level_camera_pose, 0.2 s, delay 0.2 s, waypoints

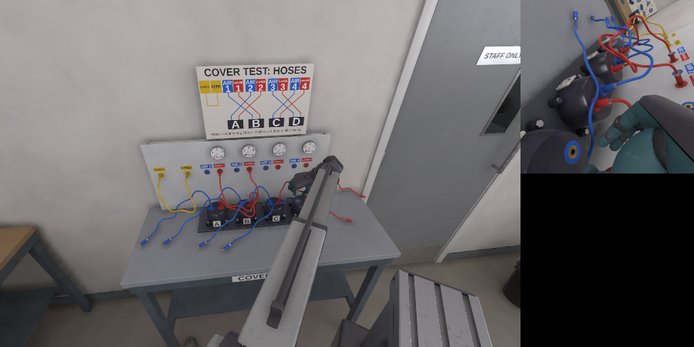R 185 719 861, -1 92 38, -100 0 -2, 29, tips 22 27 122, 21 68 123, 4 74 123, -13 74 120, -27 76 107. Base. Head -64 35. Camera 1696, 0 58 82, 100 0 0
R546680465499592538400500498029t500500500i500500500m500500500r500500500l500500500 B500500500 E500500

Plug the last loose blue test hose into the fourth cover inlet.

R546679466499592538400500498029t500499500i500499500r500499499 E501500
